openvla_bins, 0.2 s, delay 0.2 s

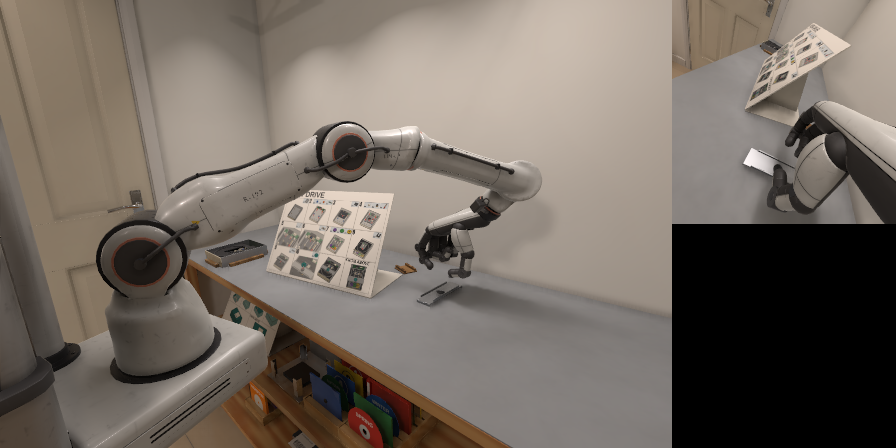R 272 130 888, -9 98 20, -61 -22 76, 28, tips 23 32 155, 24 101 156, 9 62 105, -14 57 94, -31 55 84. Base. Camera 419, -7 -97 -23

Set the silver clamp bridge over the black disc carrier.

129 136 132 128 128 127 53 128 128 128 128 128 128 128 128 128 128 128 128 128 128 128 128 128 128
